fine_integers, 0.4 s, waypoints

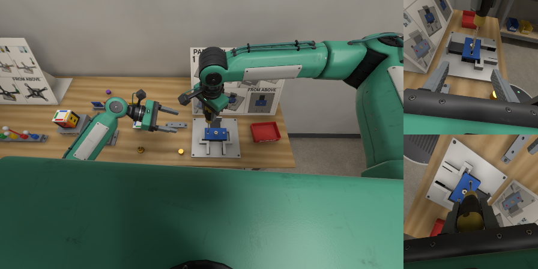R 445 -3 193, 1 0 -100, 70 72 0, 33. L 444 134 132, 6 -90 -43, -100 -6 0, 74. Base. Head 4 63. Camera 116 5 676, 45 3 -89, 6 -100 0
44514,-307,19337,11790,29025,13,3264,44350,13421,13246,15859,-14910,10004,7384,0,0,0,624,10999

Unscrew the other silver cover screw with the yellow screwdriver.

44632,-245,19055,-3056,31245,-17,23,44420,13452,13261,15857,-14907,10001,7384,15,-16,0,599,10980
